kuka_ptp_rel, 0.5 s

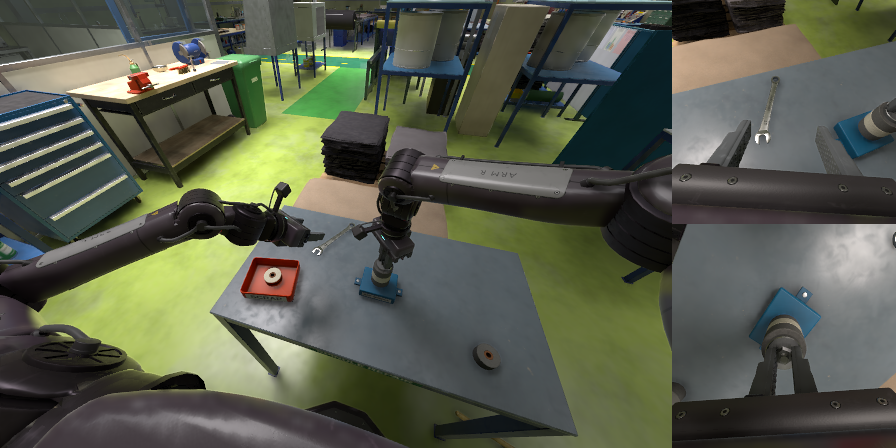R joints 106 7 -114 82 -71 18 35, 507 -2 146, 0 -1 -100, 77 64 0, 15. L joints 23 75 -28 129 -44 -24 -86, 515 214 197, 68 -31 -66, -42 -91 0, 72. Torso joints 753. Base. Camera 133 24 646, 67 20 -72, 29 -96 0

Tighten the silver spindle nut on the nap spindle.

R: PTP_REL {A1 -0.04, A2 0.18, A3 0.05, A4 0.09, A5 -0.02, A6 -0.07, A7 -0.07}
R: GRIP(34.3)
L: PTP_REL {A1 0.17, A2 -0.23, A3 -0.05, A4 0.01, A5 -0.25, A6 -0.19, A7 0.04}
